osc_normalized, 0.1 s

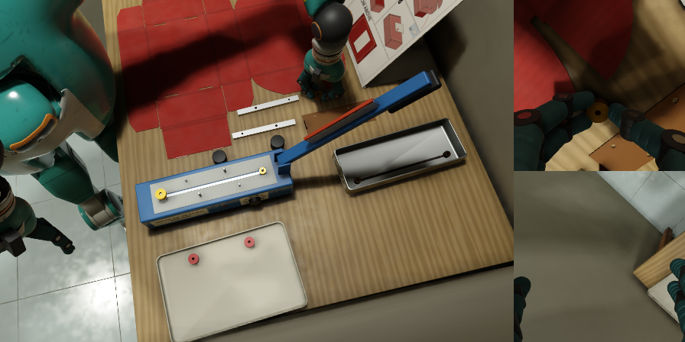R 391 -91 285, 20 -43 -88, -27 84 -48, 126, tips 0 -75 146, 12 74 147, -12 74 147. L 308 550 17, 1 0 -100, 93 37 1, 12, tips 0 16 145, 12 -13 146, -12 -14 146. Base. Camera 643 172 829, -30 17 -94, 58 81 -5

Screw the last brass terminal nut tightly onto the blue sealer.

[0.000, 0.000, 0.000, 0.000, 0.000, 0.000, -1.00, 0.000, 0.000, 0.000, 0.000, 0.000, 0.000, 0.000, 0.000, 0.000, 0.000, 0.000, 0.000, 0.000, 0.000, 0.000, 1.00, 0.000, 0.017, 0.009, 0.000, -0.012, 0.002, 0.000, -0.010, 0.005, 0.000, 0.000, 0.000]
